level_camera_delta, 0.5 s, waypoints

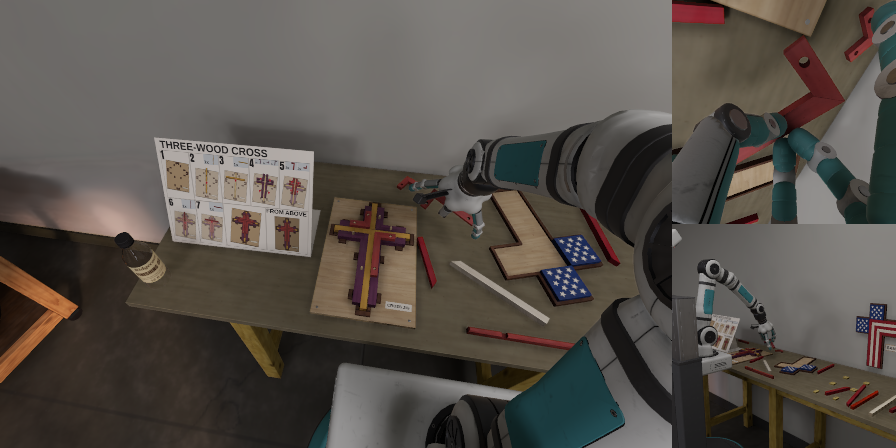R 273 580 509, 7 89 45, 65 -39 66, 6, tips 0 -10 145, 90 -29 145, 6 9 146, -6 9 145, -90 -29 144. Base. Camera 705, 0 80 61, 100 0 0

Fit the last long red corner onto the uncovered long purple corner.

R385500474470558530494t500511493i500500500m494490493r507491493l500500500 B500500500
